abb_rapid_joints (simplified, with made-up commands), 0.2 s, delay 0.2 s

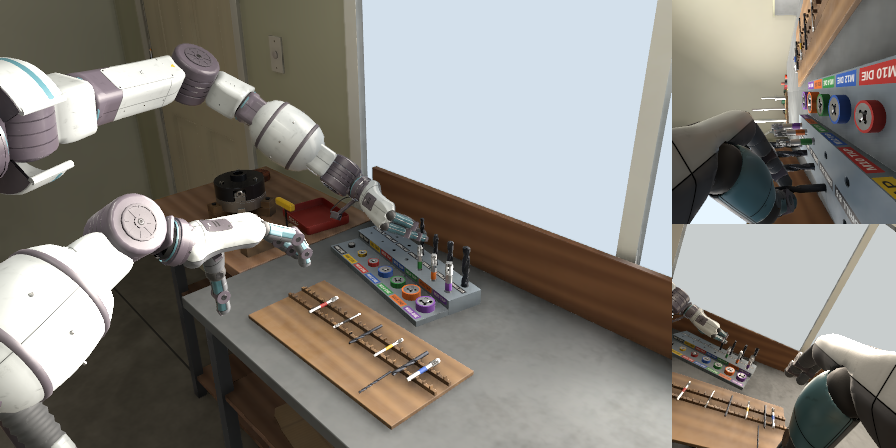R joints 93 34 -73 126 -134 53 -134, 578 162 282, 12 38 -92, 58 72 37, 119, tips 21 -14 152, 30 130 154, 6 130 154. L joints 103 91 -116 83 38 30 -16, 655 740 95, 81 30 -51, -45 87 -19, 0, tips 22 -45 153, 25 -69 155, 9 -56 79. Torso joints 475. Base. Camera 1068 -556 790, -40 81 -44, 91 42 -5
T_ROB_R: MoveAbsJ [92.7,33.6,-73.3,126.1,-133.7,52.7,-134.1], v10, fine, tool0;
T_ROB_R: g_MoveTo 119.0;
T_ROB_R: Set_thumb [21.3,-13.6,151.9];
T_ROB_R: Set_index [29.9,129.6,153.6];
T_ROB_R: Set_middle [5.7,130.1,154.5];
T_ROB_L: MoveAbsJ [103.4,90.9,-116.3,83.4,37.5,30.4,-16.0], v10, fine, tool0;
T_ROB_L: g_MoveTo 0.0;
T_ROB_L: Set_thumb [21.6,-44.8,153.0];
T_ROB_L: Set_index [24.5,-68.5,155.1];
T_ROB_L: Set_middle [9.0,-55.8,79.1];
Set_torso [475.4];
Set_base [0.0,0.0,0.0];

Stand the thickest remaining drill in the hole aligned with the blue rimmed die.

T_ROB_R: Set_thumb [21.2,-13.5,151.9];
T_ROB_R: Set_index [30.0,129.5,153.6];
T_ROB_R: Set_middle [5.7,130.2,154.5];
T_ROB_L: MoveAbsJ [102.7,90.3,-116.7,82.9,39.5,31.1,-17.8], v30, fine, tool0;
T_ROB_L: g_MoveTo 0.4;
T_ROB_L: Set_thumb [24.2,-58.8,148.8];
T_ROB_L: Set_index [26.6,-55.1,150.1];
T_ROB_L: Set_middle [9.0,-55.8,79.0];
Set_base [0.1,-0.2,0.0];
